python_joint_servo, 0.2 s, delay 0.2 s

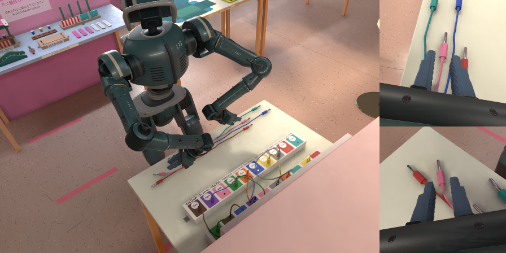R joints 73 13 -118 87 95 -106 25, 296 -164 62, -45 -64 -62, -82 57 0, 23. L joints 72 26 -129 117 65 -110 17, 255 268 60, 1 79 -62, 100 -1 0, 23. Torso joints 433. Base. Camera 1120 -528 1119, -63 37 -68, 58 81 -9
right.servo_j([1.279, 0.223, -2.054, 1.520, 1.664, -1.844, 0.431])
right.gripper.move(0.023)
left.servo_j([1.265, 0.447, -2.252, 2.043, 1.127, -1.914, 0.289])
left.gripper.move(0.023)
torso.move(0.433)
base.move(0.000, 0.000, 0.000)

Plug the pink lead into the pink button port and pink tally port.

right.servo_j([1.230, 0.281, -2.105, 1.542, 1.584, -1.785, 0.410])
left.servo_j([1.242, 0.513, -2.320, 1.974, 1.026, -1.821, 0.222])
